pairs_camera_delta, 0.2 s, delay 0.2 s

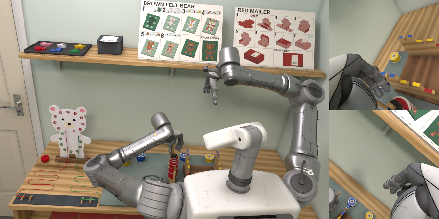R 203 -60 1235, -7 89 45, -11 -46 88, 104, tips 9 -10 133, 25 112 135, 7 113 135, -11 113 131. L 52 212 1433, -6 88 47, -65 32 -69, 39, tips 14 -23 134, 25 -78 135, 7 -78 135, -11 -43 72. Base. Camera 1058, 7 -89 -46

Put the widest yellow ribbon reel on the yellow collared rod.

R: position x=+1 y=+0 z=+0 rotation rx=+0.0 ry=+0.0 rz=-0.1 | L: position x=-49 y=+7 z=-37 rotation rx=-4.9 ry=+2.0 rz=-4.7 grip=+22 thumb thumb_x=-2 thumb_y=+12 thumb_z=+0 index index_x=+0 index_y=-12 index_z=+0 middle middle_x=+0 middle_y=-12 middle_z=+0 ring ring_x=+0 ring_y=+0 ring_z=+0 | base forward=+0 left=+0 turn_left=+0.0
